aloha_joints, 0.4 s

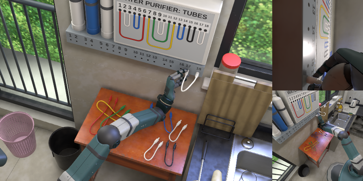R joints 21 51 71 -83 -24, 792 -276 424, 78 -56 28, -6 37 93, 5, tips 14 35 124, 16 64 127, 7 45 63. Torso joints 513. Base. Camera -333 -454 1649, 59 22 -78, 40 -92 4
[0.361, 0.886, 1.240, -1.446, -0.423, 0.05, 0.014, 0.035, 0.124, 0.016, 0.064, 0.127, 0.007, 0.045, 0.063, 0.513, 0.000, 0.000, 0.000]

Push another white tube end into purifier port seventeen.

[0.360, 0.883, 1.248, -1.448, -0.424, 0.14, 0.014, 0.027, 0.124, 0.015, 0.068, 0.125, 0.007, 0.043, 0.072, 0.513, 0.000, 0.000, 0.000]
